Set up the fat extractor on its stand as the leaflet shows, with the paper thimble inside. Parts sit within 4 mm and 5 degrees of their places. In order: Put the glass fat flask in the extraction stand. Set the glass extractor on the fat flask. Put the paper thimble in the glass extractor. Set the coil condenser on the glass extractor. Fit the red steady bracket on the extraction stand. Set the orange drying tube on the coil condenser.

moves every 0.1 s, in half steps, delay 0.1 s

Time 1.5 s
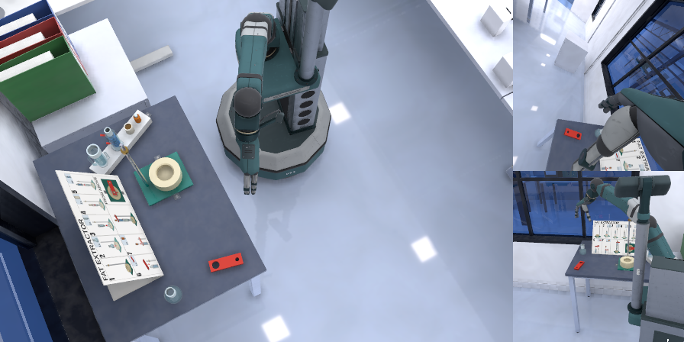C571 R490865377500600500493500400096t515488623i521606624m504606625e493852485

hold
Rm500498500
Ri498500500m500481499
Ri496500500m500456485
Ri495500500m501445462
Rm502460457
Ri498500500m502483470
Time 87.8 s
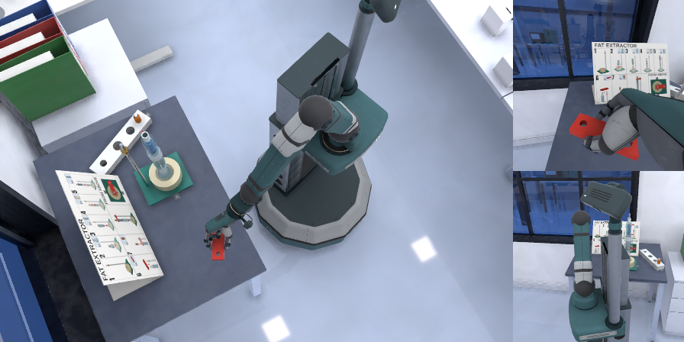C571 R457951343496578437400500506021t515522624i515571625m507545563e535847412

R498500502 B537498437
B540497432
B542497427
B544497425
B545497423
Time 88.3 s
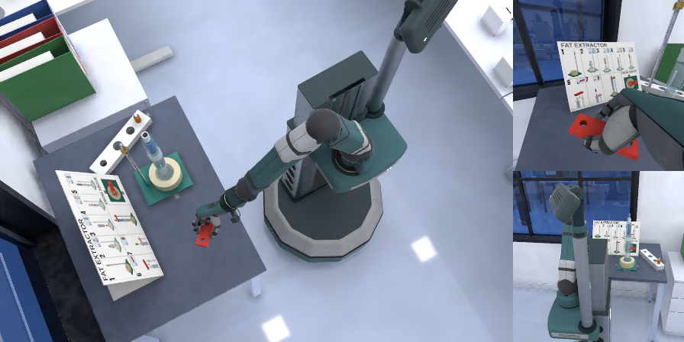C571 R446951355480578441405500533021t515522624i515571625m507545563e540847400

B546496420
B548496418
B548496418
B548496419
B547496419
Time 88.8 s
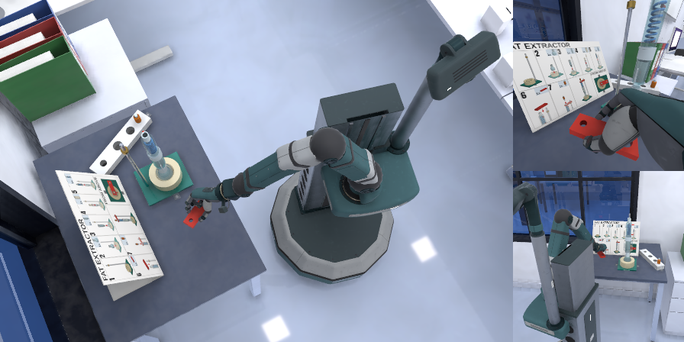C571 R438951373462578450420500560021t515522624i515571625m507545563e541847386

B547496419
B546496421
Rt500522494m500500499 B545496424
B543497427
B541497430
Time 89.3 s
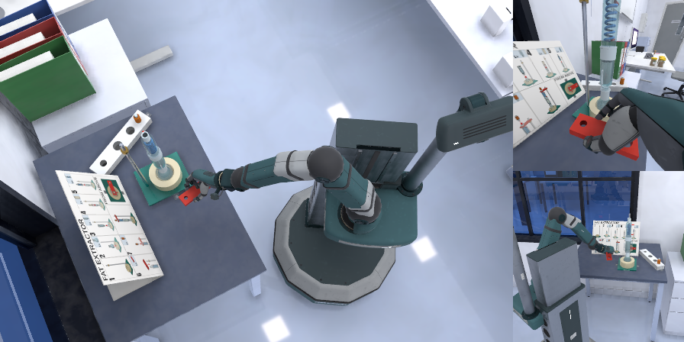C571 R435951390449578464442500582021t514522624i515571625m507545563e538847372

B539497432
B537497436
B534497443
B531498449
B527498454
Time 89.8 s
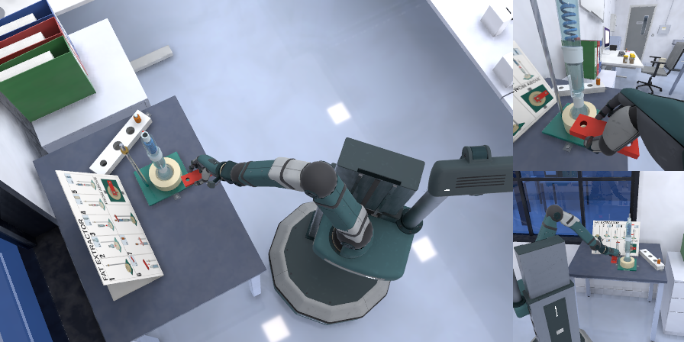C571 R438951406441578478465500594021t514523624i515571625m507545562e533847363

R500498500 B524498459
Rt503522494 B520498466
B516499473
R500500500 B513499479
B509499484
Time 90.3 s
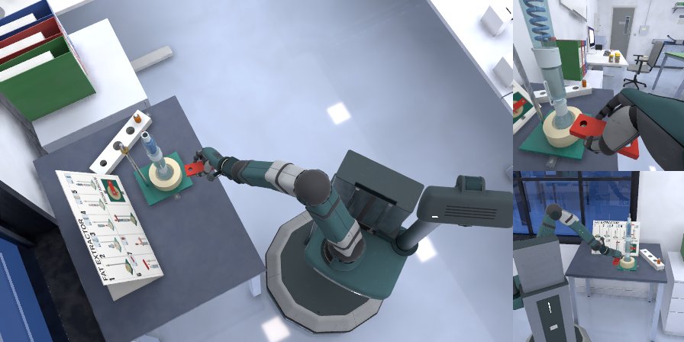C571 R440951412439578484475500597021t515522624i515571625m507545562e530847358

R500500498 B505499491
hold
hold
hold
R486474499500498500500 B500500500
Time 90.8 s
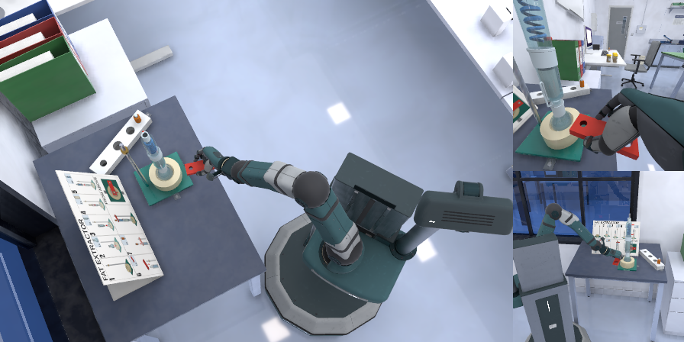C571 R439951412439578485476500597021t515522624i515571625m507545562e529847357

R472446495500496498500
R471422487500494498500
R473406481502492498500
R477398477502492498500
R479396475500492498500
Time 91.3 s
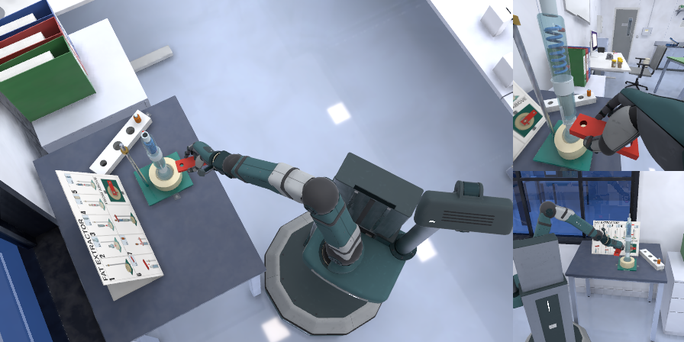C571 R433930408441579482471500596021t515522624i515571625m507545562e537843350

R479394473500492498500
R479396475502492498500
R477398477502492498500
R473396479500492498500
R467396482500492498500
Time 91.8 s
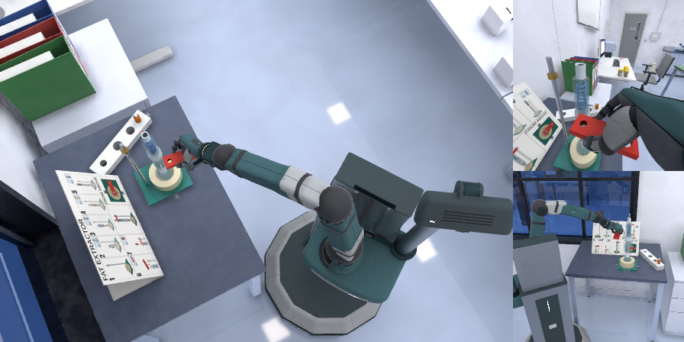C571 R427901402445580478464500593021t515522624i515571625m507545562e543840344

R461400486500492498500
R452404492500494498500
R442410499500494500500
R428424507502494500500
R419438516502494500500
